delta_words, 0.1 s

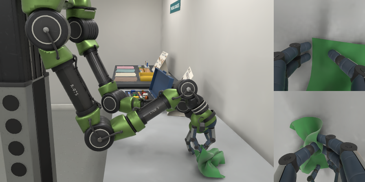R 247 426 837, 1 100 0, -98 1 22, 0, tips 0 -4 145, 12 2 146, -12 3 148. L 276 514 987, 1 100 0, 100 -1 -3, 31, tips 0 25 145, 12 -23 147, -12 -23 147. Base. Camera 1351, 0 24 97, 100 -1 0

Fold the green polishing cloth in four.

R right 0 open 1t500521488i500483491m500480490 L down 2 close 8t500496500i500505500m500505500 B500500500
